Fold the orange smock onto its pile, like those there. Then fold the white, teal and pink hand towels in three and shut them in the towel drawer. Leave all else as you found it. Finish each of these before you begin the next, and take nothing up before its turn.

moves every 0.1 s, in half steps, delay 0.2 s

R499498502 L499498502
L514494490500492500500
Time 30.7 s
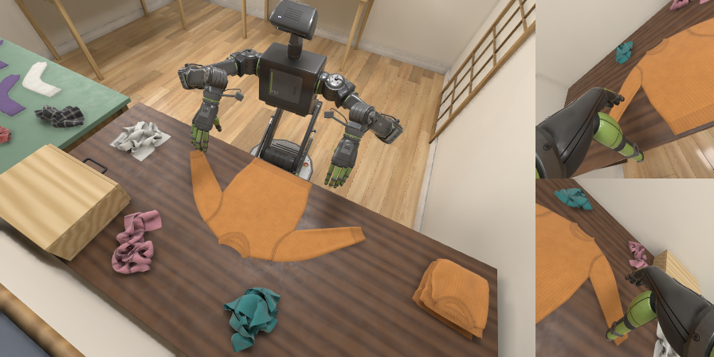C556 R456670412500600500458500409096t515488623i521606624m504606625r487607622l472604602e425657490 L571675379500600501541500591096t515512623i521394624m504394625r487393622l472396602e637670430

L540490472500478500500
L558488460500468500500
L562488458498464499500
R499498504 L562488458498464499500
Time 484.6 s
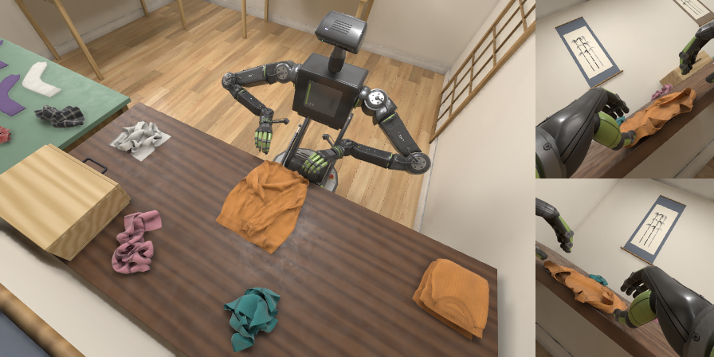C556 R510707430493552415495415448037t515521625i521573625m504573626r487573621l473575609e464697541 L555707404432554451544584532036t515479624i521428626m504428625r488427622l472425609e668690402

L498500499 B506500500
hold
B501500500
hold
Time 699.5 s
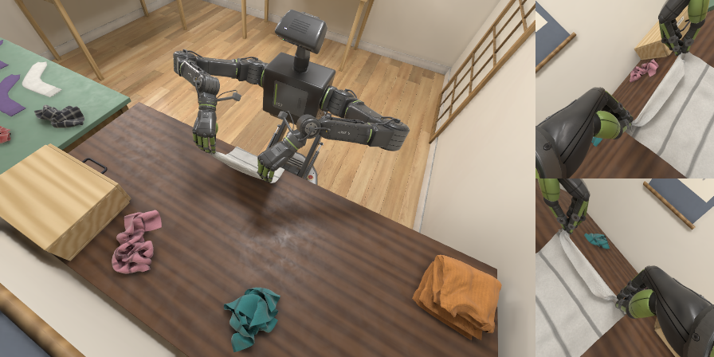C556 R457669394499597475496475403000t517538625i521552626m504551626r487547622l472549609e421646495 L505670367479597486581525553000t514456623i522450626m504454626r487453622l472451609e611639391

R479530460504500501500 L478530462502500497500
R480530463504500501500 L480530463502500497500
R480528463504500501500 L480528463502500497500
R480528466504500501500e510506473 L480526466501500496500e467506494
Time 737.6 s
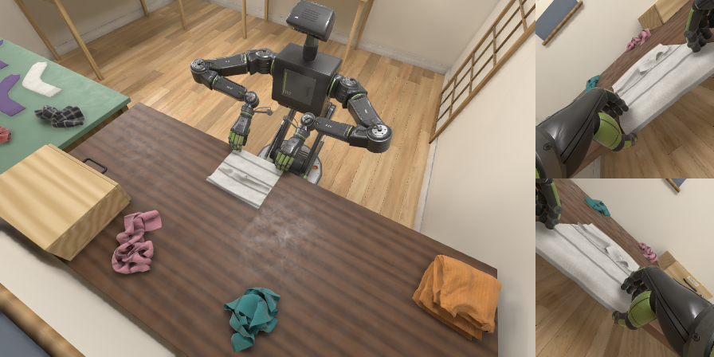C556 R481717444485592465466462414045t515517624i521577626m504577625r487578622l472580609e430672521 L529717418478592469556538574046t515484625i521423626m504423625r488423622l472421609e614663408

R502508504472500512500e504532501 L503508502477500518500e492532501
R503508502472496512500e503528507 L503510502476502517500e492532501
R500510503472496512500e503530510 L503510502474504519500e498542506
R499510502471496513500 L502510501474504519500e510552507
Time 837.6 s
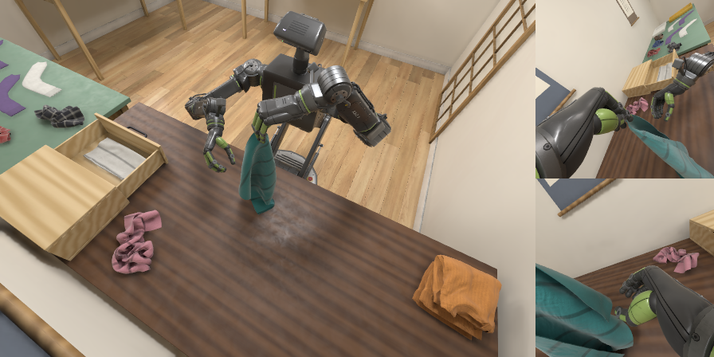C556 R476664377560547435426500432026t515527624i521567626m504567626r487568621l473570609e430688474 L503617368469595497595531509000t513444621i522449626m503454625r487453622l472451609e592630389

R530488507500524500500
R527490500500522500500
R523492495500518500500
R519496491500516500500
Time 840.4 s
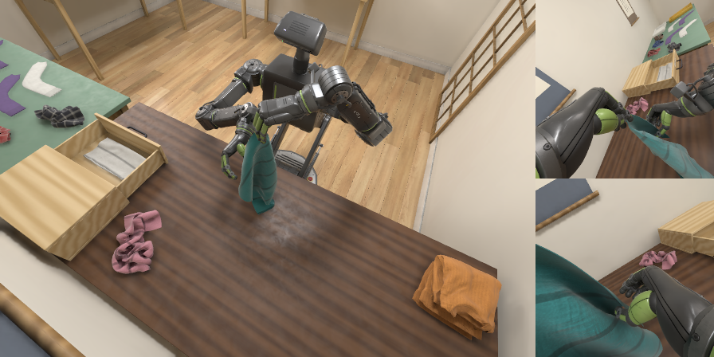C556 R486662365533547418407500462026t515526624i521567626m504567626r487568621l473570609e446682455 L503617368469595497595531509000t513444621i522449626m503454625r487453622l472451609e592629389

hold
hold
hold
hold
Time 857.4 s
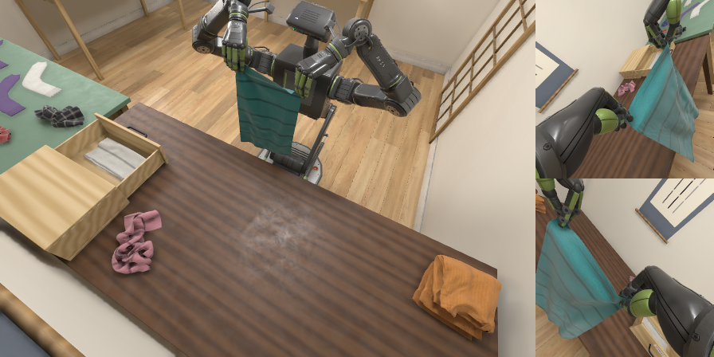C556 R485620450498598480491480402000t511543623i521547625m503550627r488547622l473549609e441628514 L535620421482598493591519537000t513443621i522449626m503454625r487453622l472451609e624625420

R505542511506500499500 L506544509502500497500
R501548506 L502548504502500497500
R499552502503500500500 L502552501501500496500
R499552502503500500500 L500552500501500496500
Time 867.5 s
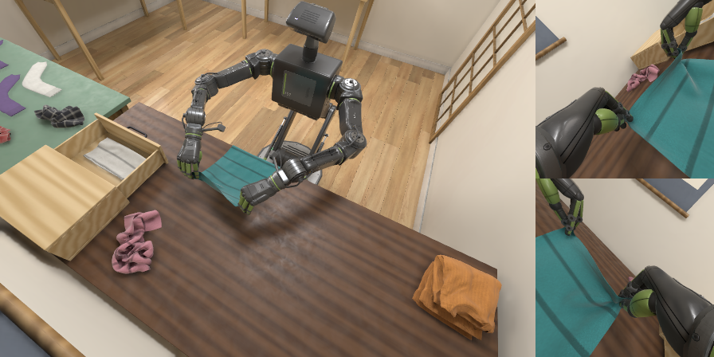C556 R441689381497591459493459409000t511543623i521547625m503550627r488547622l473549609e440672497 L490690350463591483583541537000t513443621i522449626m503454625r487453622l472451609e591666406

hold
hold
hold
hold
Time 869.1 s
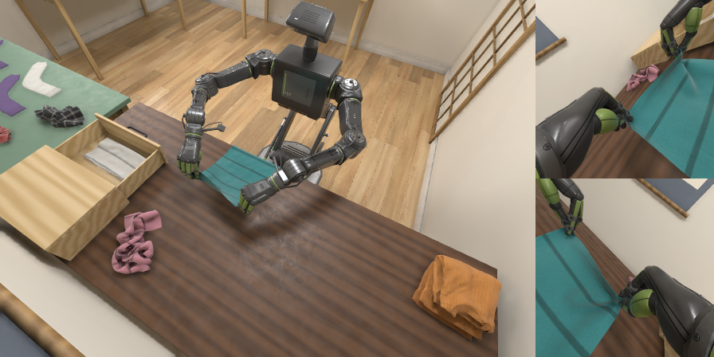C556 R441689381497591459493459409000t511543623i521547625m503550627r488547622l473549609e440672497 L490690350463591483583541537000t513443621i522449626m503454625r487453622l472451609e591666406

R491498489497500500500 L493498490498498503500
R493496490497500500500 L493498490498498503500
R493498490497500500500 L494498488499496504500
R493498490497500500500 L493498490
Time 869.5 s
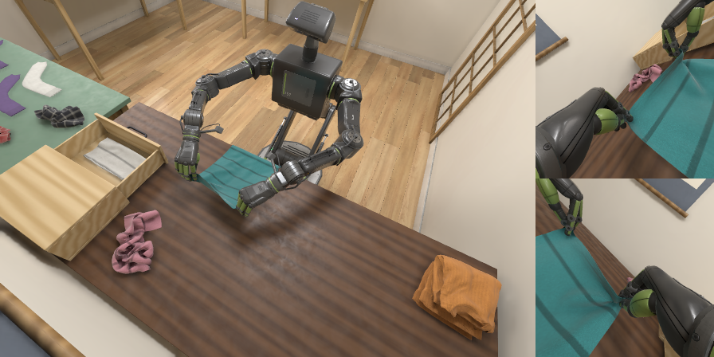C556 R439689378497591458493458410000t511543623i521547625m503550627r488547622l473549609e442672495 L487690347461590482582543538000t513443621i522449626m503454625r487453622l472451609e588667407

R493498490497500500500 L493500490499498502500
R491498489496502502500 L493498490499498502500
R493498490 L494498491498498503500
R496498495497500500500 L498498496
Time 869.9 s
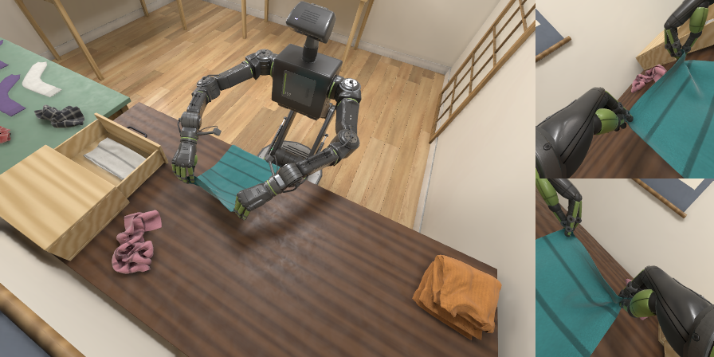C556 R437689376497590456493456410000t511543623i521547625m503550627r488547622l473549609e443672493 L486690345460590481581544539000t513443621i522449626m503454625r487453622l472451609e585667407

hold
hold
hold
hold
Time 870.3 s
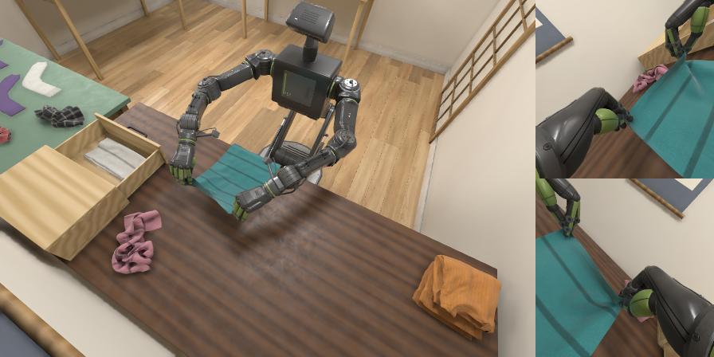C556 R436690374496589455492455411000t511543623i521547625m503550627r488547622l473549609e444673492 L485690343459589480580546539000t513443621i522449626m503454625r487453622l472451609e583668408

hold
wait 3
L502496501
hold
hold
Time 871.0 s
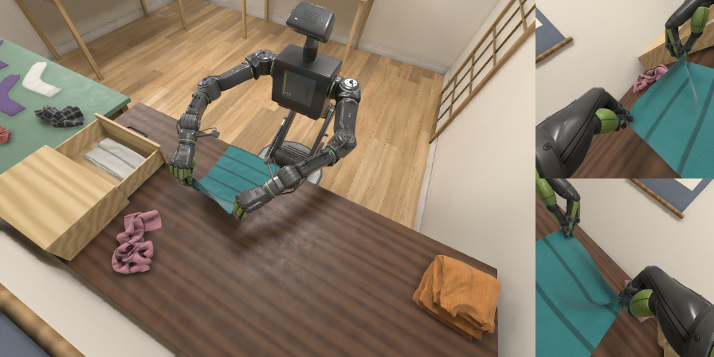C556 R436690374496589455492455411000t511543623i521547625m503550627r488547622l473549609e444673492 L485690343459589480580546539000t513443621i522449626m503454625r487453622l472451609e583668408

L502496504
hold
hold
hold
hold
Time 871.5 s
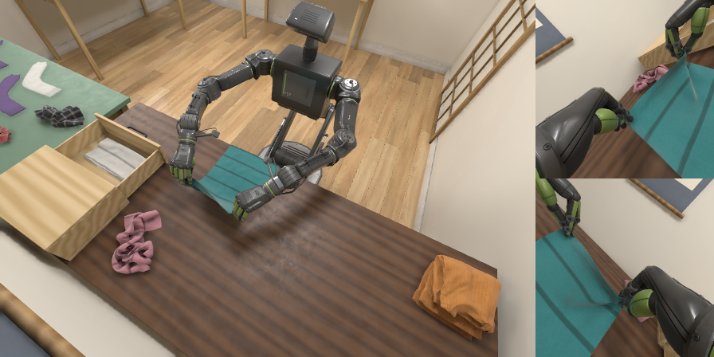C556 R436690374496589455492455411000t511543623i521547625m503550627r488547622l473549609e444673492 L485690343459589480580546539000t513443621i522449626m503454625r487453622l472451609e583667408

R503498512497502500500 L507498515499498502500e521494495
R508498523494506501500 L510500527499496504500
R509500529493508500500 L514500532498494506500
R510502527493506500500 L511502533497496508500
R510502527492502501500 L511504533497498508500
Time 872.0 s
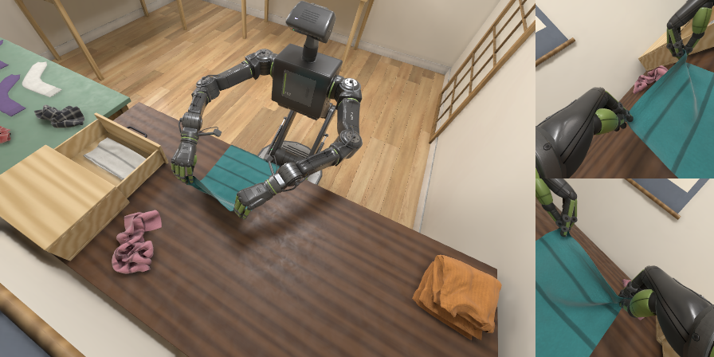C556 R437690377494588453490452413000t511543623i521547625m503550627r488547622l473549609e442674495 L486690346458588478578548541000t513443621i522449626m503454625r487453622l472451609e588666407

R510506527492500501500 L512508531498498506500
R512508528493500500500 L513508529495500507500
R515508528493500500500e489514526 L513510529495500507500
R513508527492500501500 L512510528497500508500
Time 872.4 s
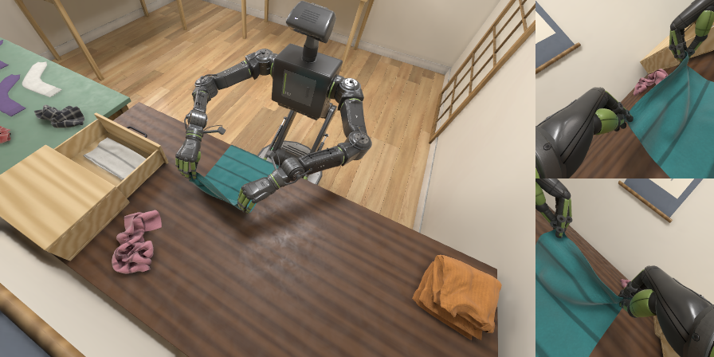C556 R439691383493585447488447416000t511543623i521547625m503550627r488547622l473549609e438679503 L488692353453585474574553540000t513443621i522449626m503454625r487453622l472451609e599668406

R512510528493500503500 L512510528497500508500
R512514528493500500500 L513512527498500506500
R511514525492500501500 L513514524497500508500
R513516524492500501500 L513516524497500508500
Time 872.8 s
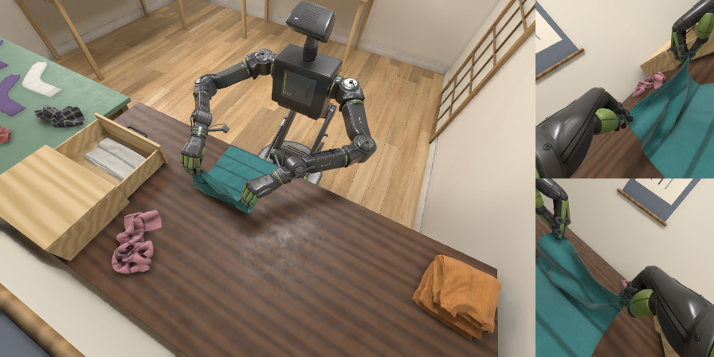C556 R441694388492581442489442419000t511543623i521547625m503550627r488547622l473549609e436683510 L491695359449581472572558539000t513443621i522449626m503454625r487453622l472451609e605673406

R513516524492500501500 L513518524495500507500
R513516524492500501500 L513514524495500507500
R513516524493500500500 L513514524497500508500
R513514524493500500500 L514516522497500508500
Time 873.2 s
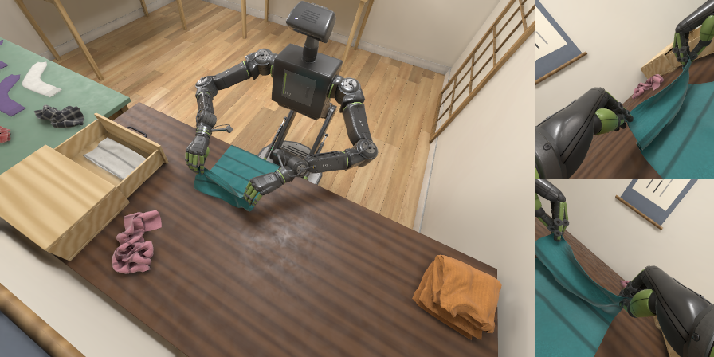C556 R443697393491578438489437423000t511543623i521547625m503550627r488547622l473549609e435688515 L492698363445578470569562537000t513443621i522449626m503454625r487453622l472451609e608680407

R511516523492500501500 L513518524495500507500
R513518524492500501500 L513518524495500507500
R513518524492500501500 L514518522497500508500
R514518522494500501500 L514520522497500508500
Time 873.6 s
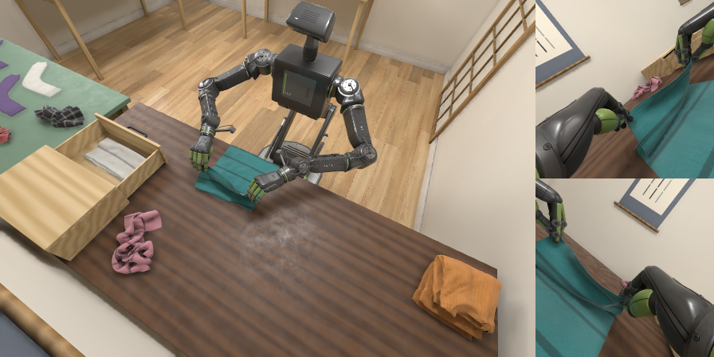C556 R446701398491574433490432427000t511543623i521547625m503550627r488547622l473549609e436696522 L495702368441574468565567535000t513443621i522449626m503454625r487453622l472451609e613691411

R514520522494500501500 L514520522497500505500
R514520522492500501500 L514520522497500505500
R513520524492500501500 L514518522498500506500
R514518522494498501500 L514520522497500508500
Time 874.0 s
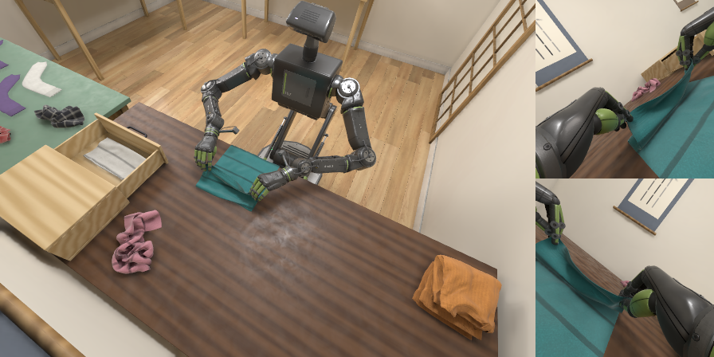C556 R449706403490570429490429431000t511543623i521547625m503550627r488547622l473549609e439702527 L498707373438570466562571533000t513443621i522449626m503454625r487453622l472451609e617699415

R512516521494500501500 L512518521495500507500
R508510513 L508512513
R504504505497500500500
hold
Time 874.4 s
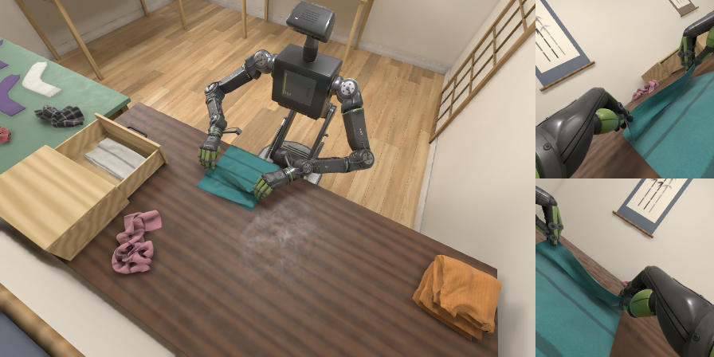C556 R451710406490567427490426433000t511543623i521547625m503550627r488547622l473549609e441707531 L500710377435567465559574532000t513443621i522449626m503454625r487453622l472451609e619705419

hold
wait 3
L499498502
hold
hold
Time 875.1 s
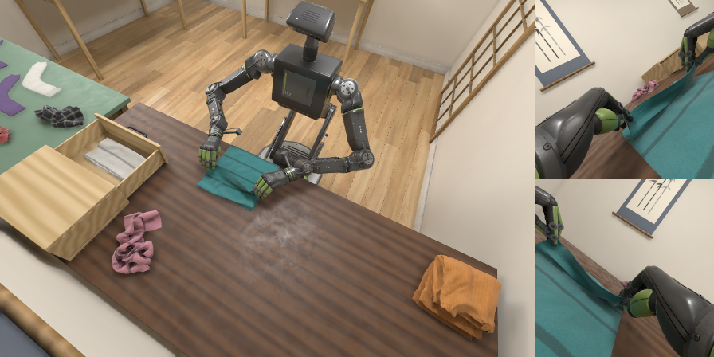C556 R451710406490567426491426434000t511543623i521547625m503550627r488547622l473549609e441708532 L500711377435567465559574532000t513443621i522449626m503454625r487453622l472451609e619706419

hold
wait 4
R502498504 L503500507500494500500
R505500506500502500500 L505502511501488498500
R506500509500504500500 L506500512502484497500
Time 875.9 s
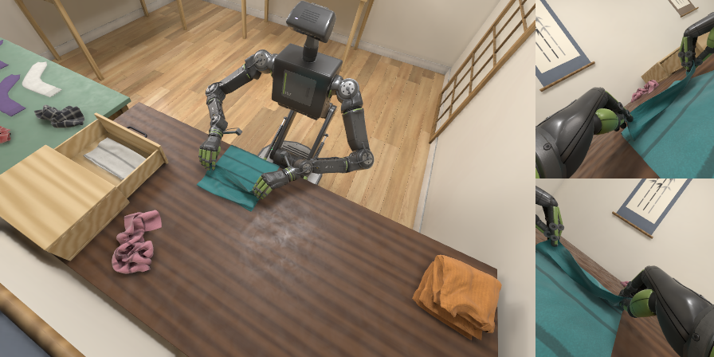C556 R451710407490567426491426434000t511543623i521547625m503550627r488547622l473549609e441708532 L500711377436567464559574533000t513443621i522449626m503454625r487453622l472451609e619707420

R504500508 L506498512501484498500
R503500507500504500500 L506502512501484498500
R505500506 L505502511501486498500
L505498506501492498500
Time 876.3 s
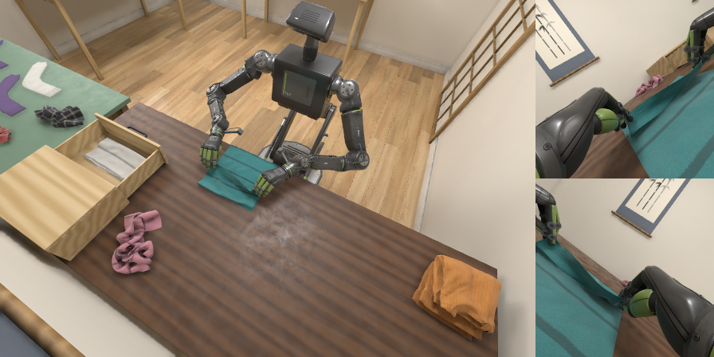C556 R451710408488567427489426434000t511543623i521547625m503550627r488547622l473549609e442710533 L501711379440569458556573539000t513443621i522449626m503454625r487453622l472451609e617712423

L503498502
hold
hold
hold
R502498501502500501500t510539477i497478488 L502496504500498500500t508470480i496524488
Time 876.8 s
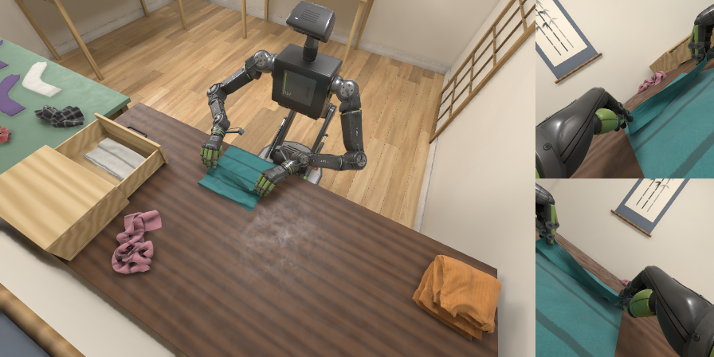C556 R452711408488567427489426434000t511543623i521547625m503550627r488547622l473549609e443710533 L502712380443570456555572543000t513443621i522449626m503454625r487453622l472451609e616715425

R502496501t508527485i498487493m502493494r499506501l498505501 L502496504501498498500t506483489i497515493m502504496r500494501l499495501
R502496504503500500500t505502497i500508501m501507498r500511501l498511501 L502496504502498497500t503511501i499497498m501489500r500489501l498487501
R502496504503500500500t504483501i500520501m501514500r500520500l499518501 L502496504502498497500t502528504i499484500m500479502r499481500l500481500
R502496501504500501500t504479502i499521501m500518500r500515500l501519500 L504496505502498497500t502531505i498479501m500484501r500486500
R502496501t505476502i499521499m500515499r501508499l501512499 L504496505502498497500t502538507i499478502m500488501r501492499l501492499
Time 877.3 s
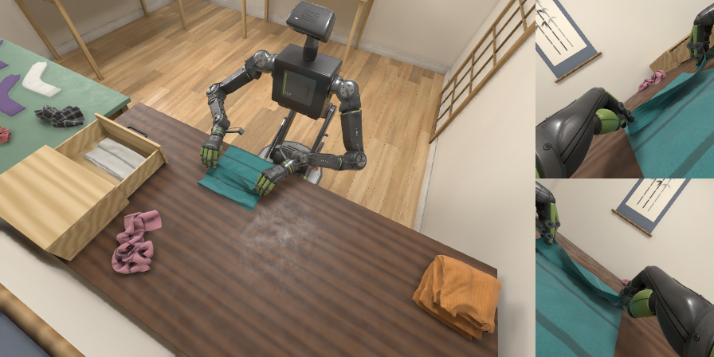C556 R452710409488568428489427433000t511544622i521550625m504555626r487554622l471556610e442709533 L502711380445571456555570544000t515441618i523452624m504450624r487446622l471443610e615714424

R502494501503502500500t501490501i500508500m500507499r500506500l501506499 L502494504502498497500t503549508i499472503m500488502r501493500l501494499
R503496502504500498500t500498500i500502500 L502494504501498498500t504553509i499468504m500487503
R503496502506500499500m500499500 L502494504501498498500t506554510i499464505m500487504r500496500
R500496503t499502500i500498500m500499500e491486499 L502496504502498497500t507554511i497462506m500487504l500499500
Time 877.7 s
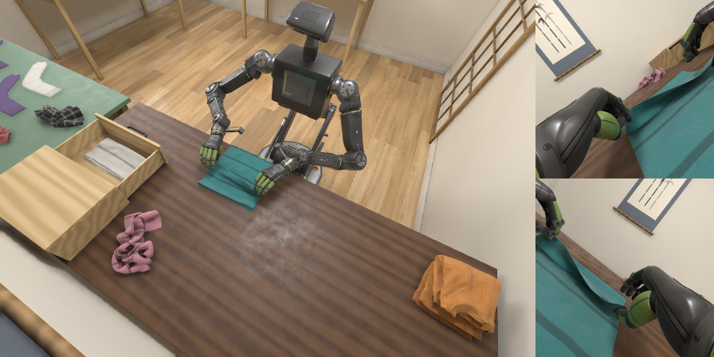C556 R452710409487570430488429431034t516522624i521572625m504571625r488566622l472571609e441708532 L502711381447573456556568546000t513444613i522450619m503445622r488434622l472431609e615714424

L502496504501498498500t503513502i498492501m501499501r500503500l500503500
Lt499477499i500515500m501505499r500505500l500505500
Lt497496501i502506501m501499500r500499500l500499500
Lt497490500i502512500m500497500
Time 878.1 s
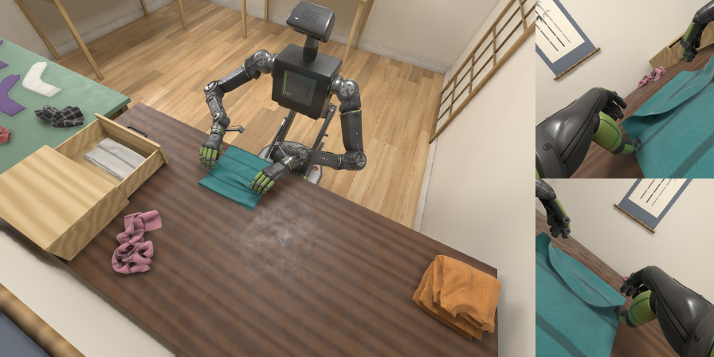C556 R452710409487572431488430429031t515524624i521570625m504570625r487570622l473571609e440706532 L503710381449574456557567548057t519495624i519414625m503432626r488431622l472429609e614713423

Lt498497500i501505500
Lt499494500i500506500r500499500l500499500
Li500501500m500501500r500501500l500501500
Lt501484496i499508498m500506498r500507500l500507500
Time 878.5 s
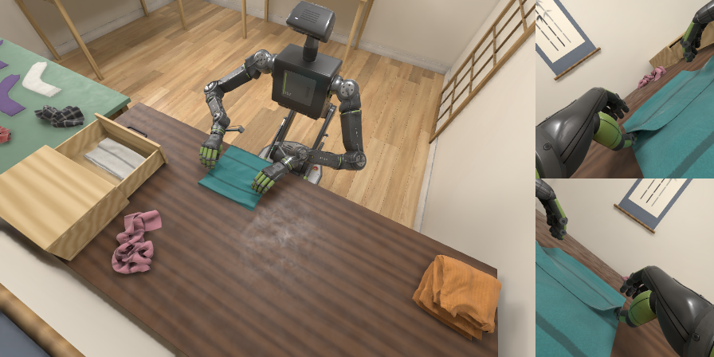C556 R452710409488572431488430429031t515524624i521569625m504570625r487570622l473571609e440706532 L503711382449574456556567548035t515480625i521429625m504431625r488430622l472428609e614713424

Lt500497500i500501500m500499500r499500500l500500501
R505496506504500498500 L504496505502500497500m500498500r500498500l500498500
R513492517511502498500 L507494515509498491500l500496500e500482486
R516490522517504497500 L509492521512496487500
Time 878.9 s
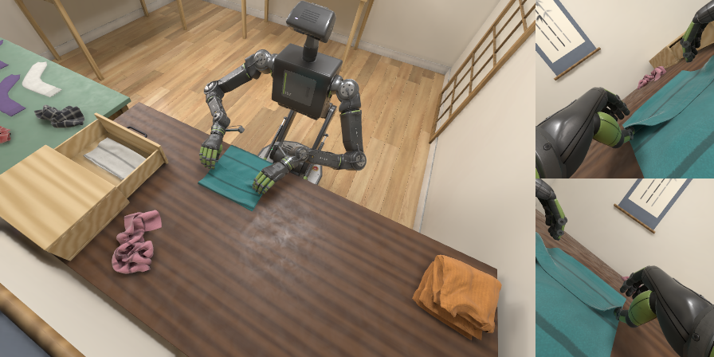C556 R452710409488572432488431429031t515524624i521569625m504570625r487570622l473571609e440705532 L503711382449574457557567548023t516471623i521434625m504433625r487433622l472431610e614713423

R515490523520504497500 L511492523513496485500
R515492523520504497500 L511492523512496487500
R515492520518504496500 L509492521511498488500
R513492519518502496500 L508490520511498488500
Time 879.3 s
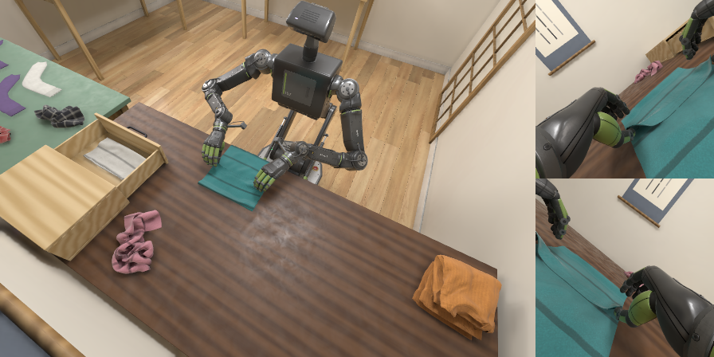C556 R455709413488579440485439422031t515524624i521569625m504570625r487570622l473571609e437702531 L505710385456581461560558554029t515475625i521431625m504431625r488430622l472428609e613710420

R510490517518502496500 L507490517511498488500
R510490517520502497500 L507490517511498488500
R513490517520502497500 L509492519511498488500
R513490517518502496500 L509492519511498488500
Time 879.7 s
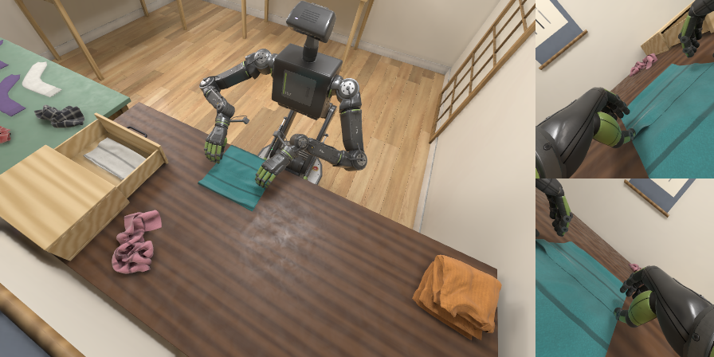C556 R458708418490588453480452415031t515524624i521569625m504570625r487570622l473571609e435696529 L507708390466588468564547560029t515475625i521431625m504431625r488430622l472428609e610706417

R513490517518502496500 L509492519512498487500
R508492513514502498500 L505492513510498490500
R505494506 L504494505
hold
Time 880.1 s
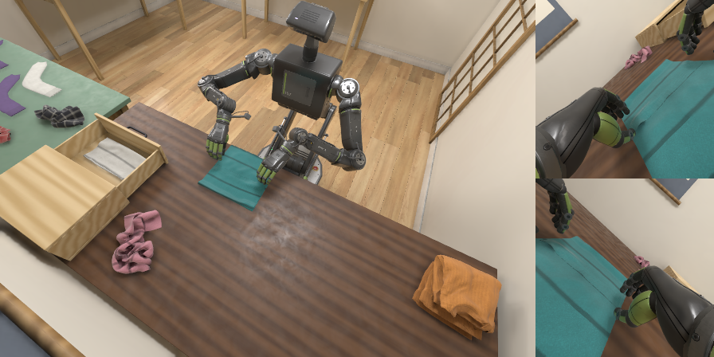C556 R460706422492593464478463410031t515524624i521569625m504570625r487570622l473571609e434694526 L508707394473593475567537565029t515475625i521431625m504431625r488430622l472428609e607703416

hold
L502498501
hold
hold
R500500500
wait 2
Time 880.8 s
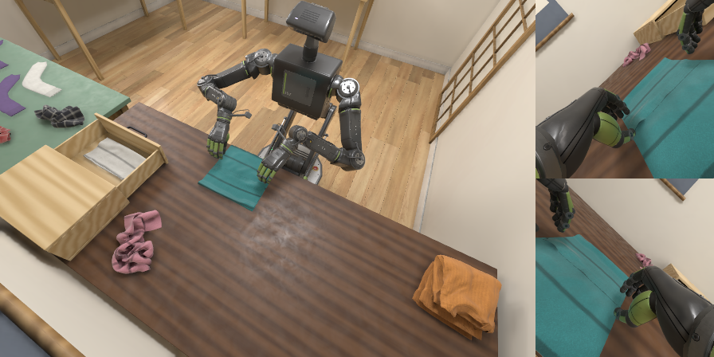C556 R460706422492594467478466409031t515524624i521569625m504570625r487570622l473571609e434693525 L509707394475594477567534566029t515475625i521431625m504431625r488430622l472428609e606703415

hold
R510500514511502498500t500493500i500507500m500507500r500508500l500508500 L507502517507500490500t500508500i500492500m500493500r500493500l500492500
R519502528522502494500 L513504534514498483500
R523504534527502493500 L514504539518496481500
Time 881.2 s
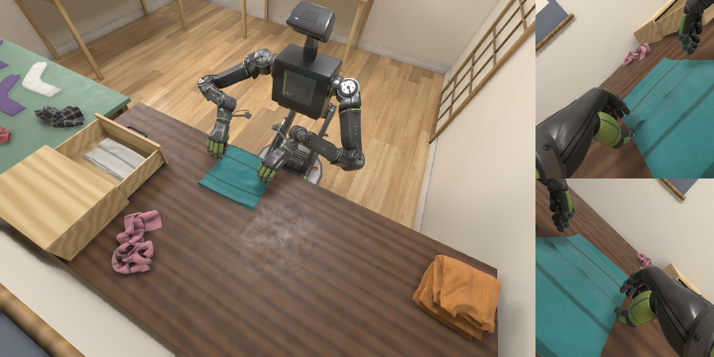C556 R460706423492594468477467408031t515524624i521569625m504570625r487570622l473572609e434693525 L509707395476594477567533566030t515475625i521431625m504430625r488430622l472428609e607703415

R523506534527502493500 L514506539520496480500
R521506532526504494500i500501500 L515508538520498480500m500499500
R521508532527504493500 L513510537520498480500
R521512530527504493500 L513514534521496481500
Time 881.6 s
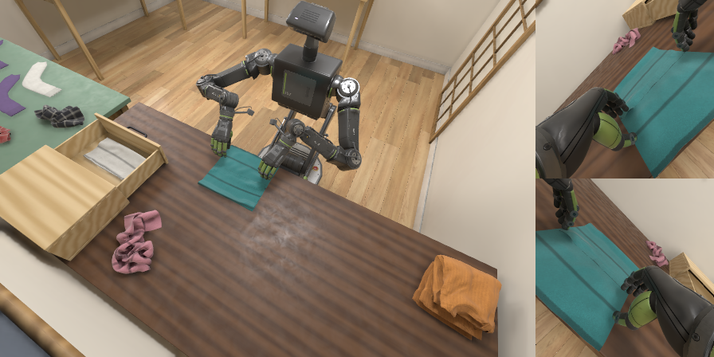C556 R465708430497599487474486404044t515517624i521576625m504577625r487577622l473579609e434690522 L512709403491599490569513571044t515483625i521423625m504424625r488423622l472420609e601701414

R520516527527504493500 L513518534521496481500e480492498
R520518527527504493500 L512520531520496482500e485484494
R519518526525504493500 L512518528517496483500e489480492
R513512517515502496500 L509512519511498488500e495486494
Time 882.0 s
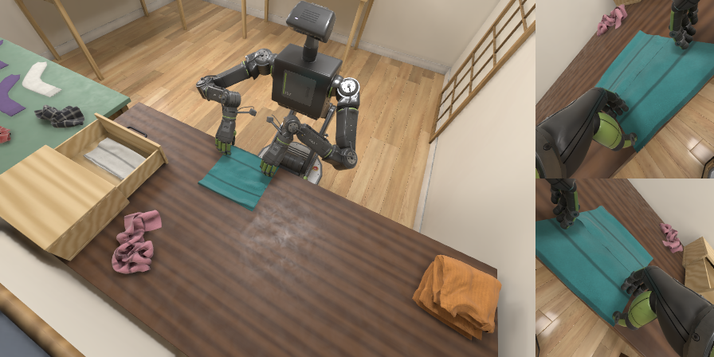C556 R469712437502600507471508405045t515517624i521577625m504577625r487578622l473579609e435689517 L515713411505600506568492573045t515483625i521423625m504423625r488423622l472420609e596699414

hold
hold
R502498501
hold
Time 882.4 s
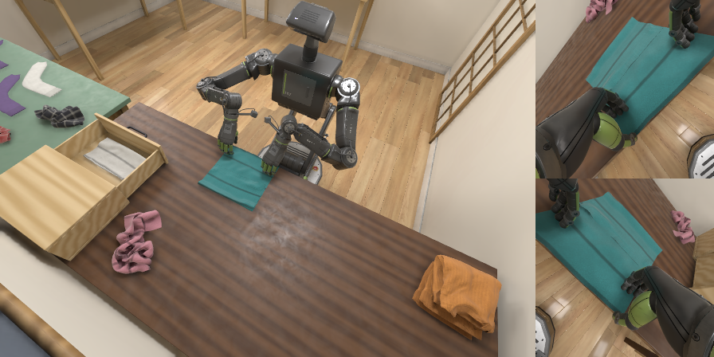C556 R471714440505599516470517406045t515517624i521577625m504577625r487578622l473579609e436689515 L517715414512599512566483573045t515483625i521423625m504423625r488423622l472420609e595696413

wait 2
R502500501 L502500501
hold
R502500501 L502502501
R502500501
R502502501
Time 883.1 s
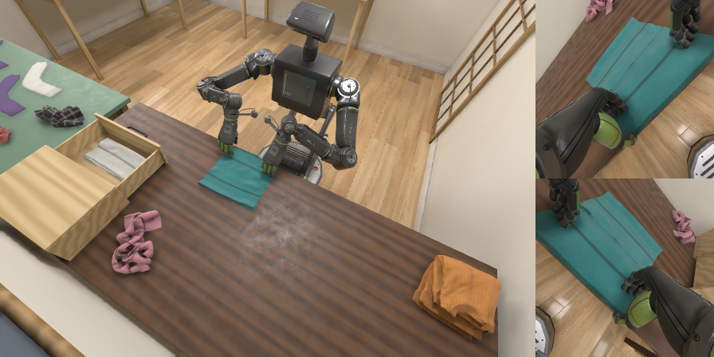C556 R471714440505599516470517406045t515517624i521577625m504577625r487578622l473579609e436690515 L517715414512599512566483573045t515483625i521423625m504423625r488423622l472420609e595697413

L503502502
R502502501
hold
hold
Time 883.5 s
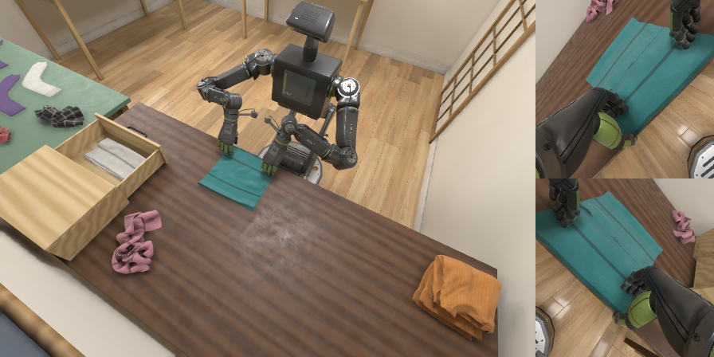C556 R472715440505599516470517406044t515517624i521576625m504576625r487578622l473579609e436690515 L517716414511599512566484573045t515483625i521423625m504423625r488423622l472420609e595697413

R502500504 L502500504
R504500508 L504500505
R506500509m500501500 L506500509
R507500510 L507500510
R506500512 L506500509
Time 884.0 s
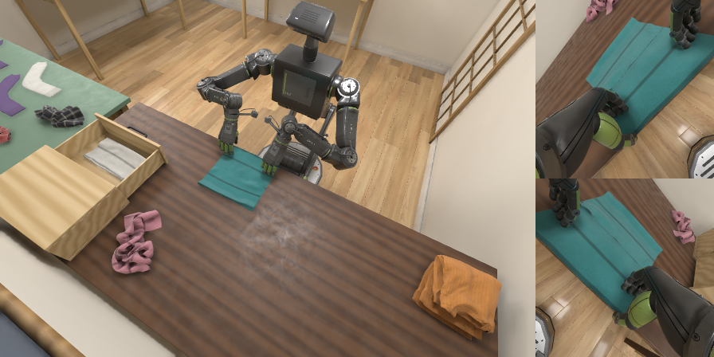C556 R472715441505599516470517406045t515517624i521577625m504577625r487578622l473579609e436690516 L517716415511599512566484573045t515483625i521423625m504423625r488423622l472420609e596697413

R506498512 L506500509
R507498510 L506500509
R507500510 L506498509
L505498506
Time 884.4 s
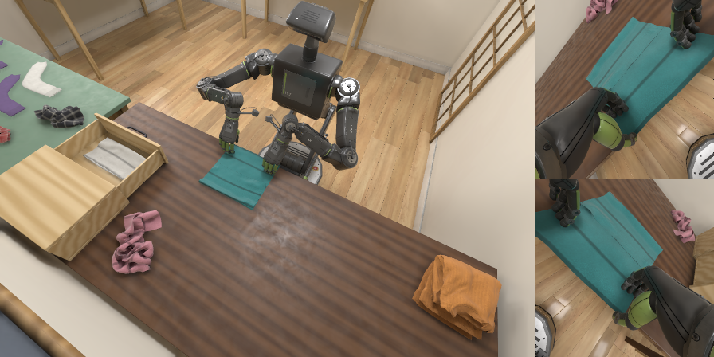C556 R473715443505599516470517406045t515517624i521577625m504577625r487578622l473579609e435690516 L518716417511599512566484573045t515483625i521423625m504423625r488423622l472420609e596697413

R504498505
hold
R502500501 L502500501
hold
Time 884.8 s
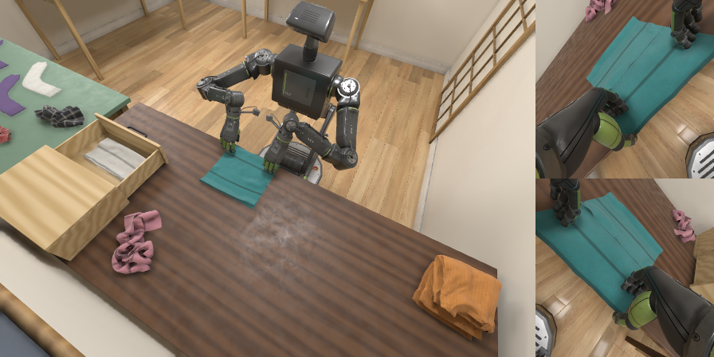C556 R473715444505599516470517406045t515517624i521577625m504577625r487578622l473579609e435690517 L518715418511599512566483573045t515483625i521423625m504423625r488423622l472420609e596697413

hold
R502496504493506503500 L505496506495504507500e515492496
R501494508484510506500 L506494512488508513500e533484492
R500494510479512509500 L508492513486510517500e539490494
R500494510479512509500 L508492513486512517500
R501494508479512509500 L509494511484512516500
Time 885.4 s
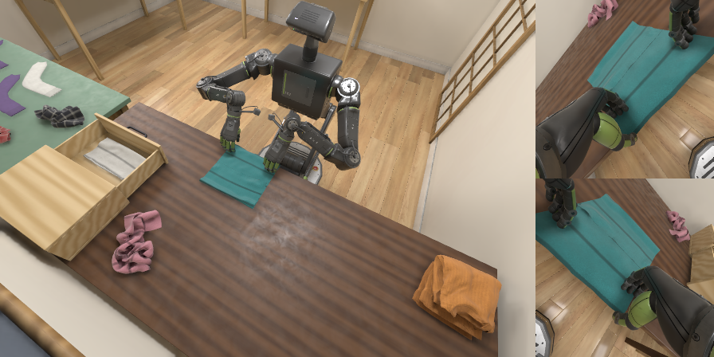C556 R473714444504599510466511407045t515517624i521577625m504577625r487578622l473579609e435690519 L519715418507599508569490572045t515483625i521423625m504423625r488423622l472420609e599696412

R501496508479512509500 L509496509483510517500
R501500508477512511500 L510500507482502519500
R501502508476512513500 L508504506480492520500
R503504507475510514500 L507504505480488520500
